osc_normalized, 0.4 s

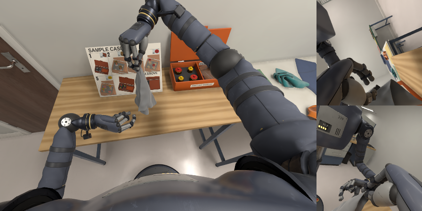R 469 20 1233, -38 18 -91, -64 66 40, 0, tips 15 44 124, 25 48 125, 6 48 125, -10 43 56, -22 42 51. L 384 78 1041, 60 -76 -27, 77 63 -7, 17, tips 16 -32 123, 23 -65 125, 6 -64 124, -10 -40 65, -21 -39 59. Base. Head -8 58. Camera 119 -9 1526, 52 -7 -85, -14 -99 0

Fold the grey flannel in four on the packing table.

[0.000, 0.000, 0.000, 0.000, 0.000, 0.000, 1.00, 0.000, 0.000, 0.000, 0.000, 0.000, 0.000, 0.000, 0.000, 0.000, 0.000, 0.000, 0.000, 0.000, 0.000, 0.000, 0.091, -0.131, 0.074, 0.010, 0.079, -0.184, 0.46, 0.000, 0.000, 0.000, 0.000, 0.000, 0.000, 0.000, 0.000, 0.000, 0.000, 0.000, 0.000, 0.000, 0.000, 0.000, 0.000, 0.000, 0.000, 0.000, 0.000]
